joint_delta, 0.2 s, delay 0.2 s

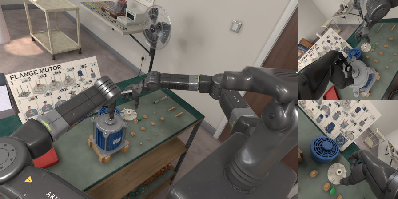R joints 89 42 -100 83 69 -47 36, 608 -208 965, 0 0 -100, 97 26 0, 50, tips 15 4 126, 20 91 127, 5 48 103, -10 40 66, -22 40 59. L joints 98 29 -87 104 71 -67 57, 481 1 1099, -5 -9 -99, -90 43 0, 13, tips 17 -27 107, 18 -65 108, 6 -45 63, -10 -42 56, -22 -42 51. Torso joints 348. Base. Camera -4 337 1664, 52 -59 -62, -64 -75 17

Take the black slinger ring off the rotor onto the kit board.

R500500500500500500500521t500483497i495515497m501495472r500500500l500500500 L500500500500500500500487t500497498i501505498m500500500r500500500l500500500 B500500500
